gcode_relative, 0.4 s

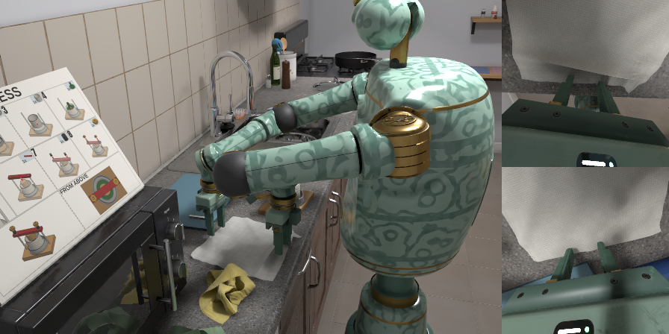R 500 -34 28, 0 0 -100, 30 95 0, 44. L 297 34 28, 1 0 -100, -28 -96 0, 43. Base. Camera 128 1126 726, 20 -90 -39, -98 -21 -4

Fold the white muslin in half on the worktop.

T1 G91 G1 X-1.0 Y-0.1 Z-7.6 A0.3 B0.0 C0.6 S44.4
T2 G91 G1 X0.4 Y-2.5 Z-8.1 A0.1 B0.1 C1.6 S43.1
